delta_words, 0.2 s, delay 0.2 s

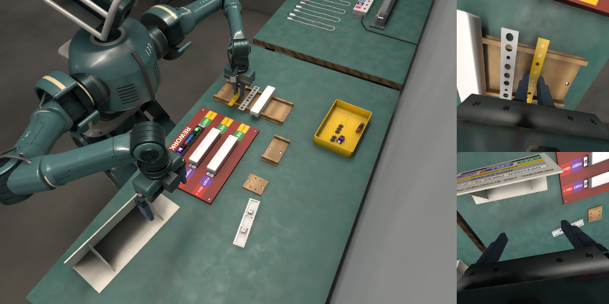R -156 688 394, 0 100 0, 56 0 83, 110. L 34 896 985, 0 100 0, -87 0 50, 17. Base. Camera 1682, -1 79 61, 100 1 0

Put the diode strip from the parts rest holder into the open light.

R right 0 L up 17 near 3 close 5 B500500500
